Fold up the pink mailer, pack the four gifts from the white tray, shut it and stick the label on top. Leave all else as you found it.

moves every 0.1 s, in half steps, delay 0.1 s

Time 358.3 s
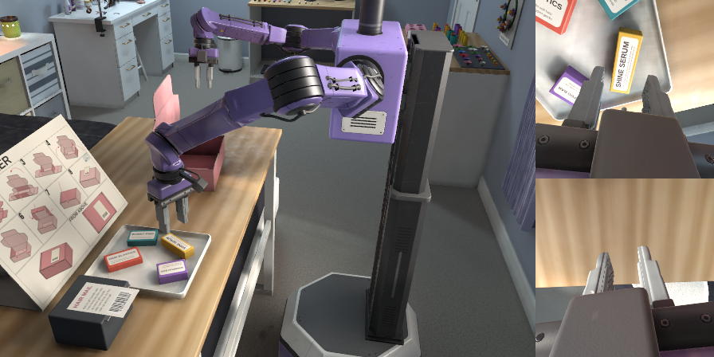C529 R443639653497596473400498505030e524604689 L444667487498600501565501576044e511569458

L505604498
L503598499499500497500
L500566500
hold
L502514501
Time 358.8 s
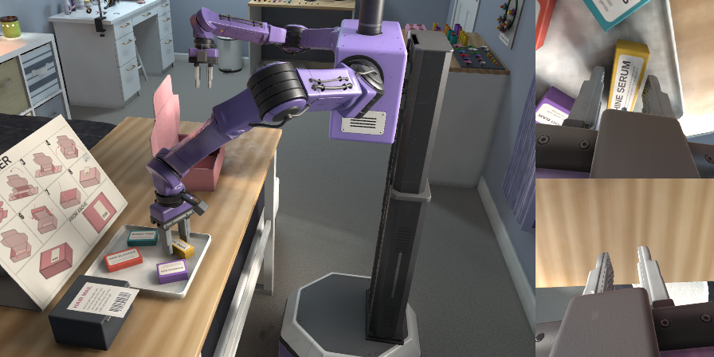C529 R443639653497596473400498505030e524604689 L444683487501600500564500576044e504574462

hold
hold
L500500500500500500496
hold
hold
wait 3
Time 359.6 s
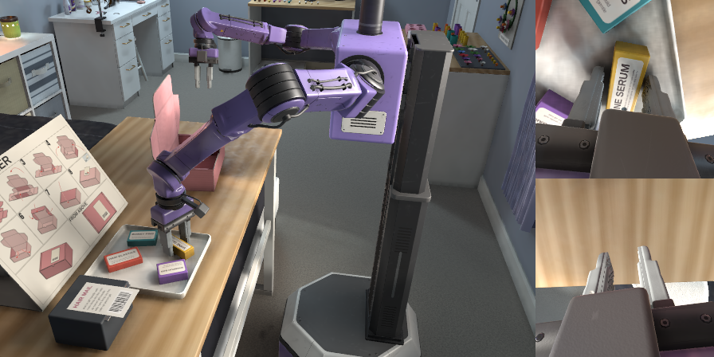C529 R443639653497596473400498505030e524604689 L444684487500600500565500576044e503574463

L500500500500500500496
hold
L500500500500500500496
hold
L500500500500500500496
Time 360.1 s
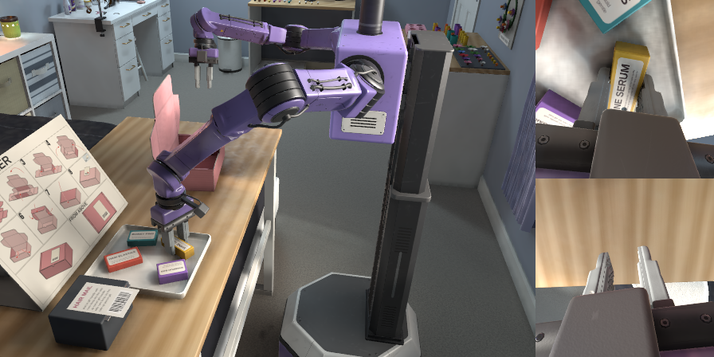C529 R443639653497596473400498505030e524604689 L444684487500600500565500576032e503574463

hold
L500500500500500500496
hold
L500500500500500500496
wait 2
L500446500e528484481
L501394503500504500500
L502356526502518501500
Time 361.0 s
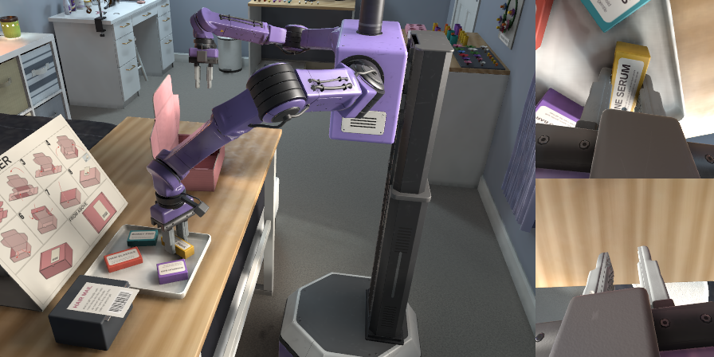C529 R443639653497596473400498505030e524604689 L444682487500600500564500576029e503574463

L508356557500534500500
L511394601498548499500e504452518
L511436640498554499500e469458545
L511472665498556499500e443466567
L514490678501558498500e431472583
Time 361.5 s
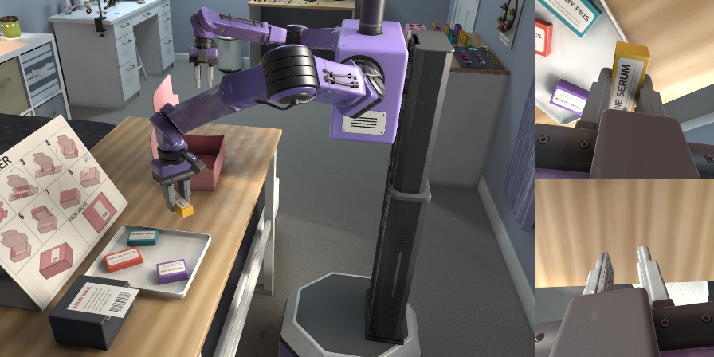C529 R444639653497596473400498505030e524604689 L445660501500600499581500559029e509565462

L515498683503558499500e428480593
L516500686503558499500e429484603
L518500687502558501500e431494608
L516500686502558501500
L516500686502558501500
